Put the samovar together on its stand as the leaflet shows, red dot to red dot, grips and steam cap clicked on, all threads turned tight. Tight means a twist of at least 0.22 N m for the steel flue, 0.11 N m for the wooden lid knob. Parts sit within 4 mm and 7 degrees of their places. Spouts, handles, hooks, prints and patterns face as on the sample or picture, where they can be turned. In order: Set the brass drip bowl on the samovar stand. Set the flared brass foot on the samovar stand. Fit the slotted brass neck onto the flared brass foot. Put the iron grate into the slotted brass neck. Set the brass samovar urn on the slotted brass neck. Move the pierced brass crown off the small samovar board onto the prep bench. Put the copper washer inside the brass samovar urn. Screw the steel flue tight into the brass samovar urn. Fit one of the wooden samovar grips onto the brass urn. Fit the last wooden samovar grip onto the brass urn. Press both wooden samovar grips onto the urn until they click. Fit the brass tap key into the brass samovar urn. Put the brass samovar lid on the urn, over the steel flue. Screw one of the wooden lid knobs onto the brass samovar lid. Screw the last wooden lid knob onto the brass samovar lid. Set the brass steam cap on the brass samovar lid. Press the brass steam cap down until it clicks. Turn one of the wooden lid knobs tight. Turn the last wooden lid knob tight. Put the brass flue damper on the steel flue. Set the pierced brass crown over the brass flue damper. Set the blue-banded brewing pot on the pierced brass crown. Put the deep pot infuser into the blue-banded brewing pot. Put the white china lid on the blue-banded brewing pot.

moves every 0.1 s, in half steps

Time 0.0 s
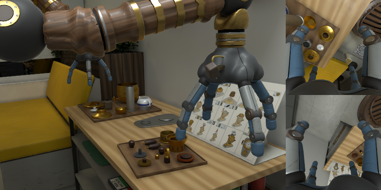C512 R544552391500600500482500598195t500390679i609500679m500609679r391500679e443495367 L426555610500600500519500402195t500610679i610500679m500390679r390500679e433490507

R498498500 L498500500
L498494500
L498486500
L498478500
L498472500
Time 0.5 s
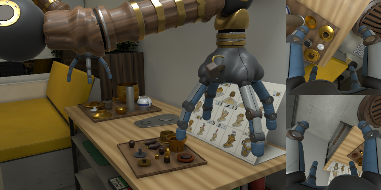C512 R544552391500600500482500598195t500390679i609500679m500609679r391500679e443495367 L426553610500600500519500402195t500610679i610500679m500390679r390500679e434489507

R496498501 L498474500
L496478501
L496484501
hold
hold
hold
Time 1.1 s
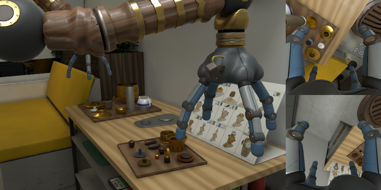C512 R544552391500600500482500598195t500390679i609500679m500609679r391500679e443495367 L426548610500600500519500402195t500610679i610500679m500390679r390500679e435488507

hold
hold
L494500501
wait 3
L499498502
L501498504502504500500
L502496510504508499500
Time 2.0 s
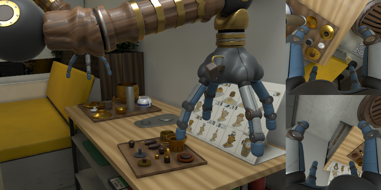C512 R544552391500600500482500598195t500390679i609500679m500609679r391500679e443495367 L426548610500600501518501402195t500610679i610500679m500390679r390500679e435489507

L506494515504512499500
L510492518506518501500e484516504
L515488521510524500500e476522502
L518488524510528500500e472524503
L522486526512534499500e468526505
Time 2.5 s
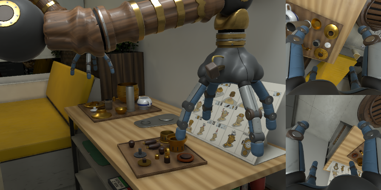C512 R544552391500600500482500598195t500390679i609500679m500609679r391500679e443495367 L429545615500600507501507400195t500610679i610500679m500390679r390500679e430494508

L529486526512538499500e465530506
L536484522515542501500e461530507
L544484520515544501500e457532508
L557484513513546501500e456532514
L567484505510542500500e459528520
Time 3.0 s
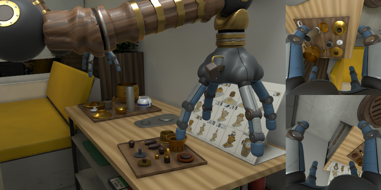C512 R544552391500600500482500598195t500390679i609500679m500609679r391500679e443495367 L442541622504598519458519411195t500610679i610500679m500390679r390500679e418502511

L573486495505534497500e466522522
L572492485499524496500e475516524
L568496476497518497500e479512525
L564500468495518497500e479512524
L557506462494516499500e479512524
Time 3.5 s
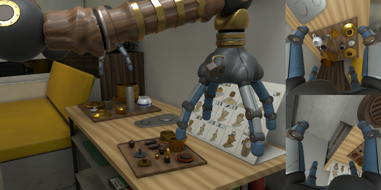C512 R544552391500600500482500598195t500390679i609500679m500609679r391500679e443495367 L463539616509598518438520424195t500610679i610500679m500390679r390500679e410507518

L551512457494516501500e480510521
L546516452492514502500e480510519
L539518450492512502500e481508517
L533520449490512502500e485506516
L529520448490510502500e489506513
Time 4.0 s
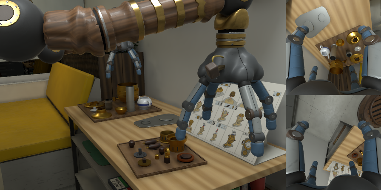C512 R544552391500600500482500598195t500390679i609500679m500609679r391500679e443495367 L475544602507599510428512432195t500610679i610500679m500390679r390500679e404510523

L523520449491508504500e491504512
L516520453491508506500e492502510
L510520456493506504500e494502508
L509516459493506504500e493504506
L504514466493504504500e497502507
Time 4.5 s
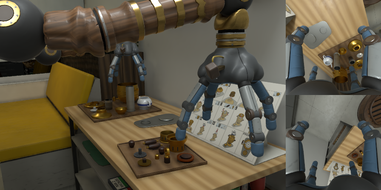C512 R544552391500600500482500598195t500390679i609500679m500609679r391500679e443495367 L480549589503600503423504437195t500610679i610500679m500390679r390500679e400512525

L502514473495504503500e499500504
L499510480497502503500e499500504
L499504488499502502500
L497502495
hold
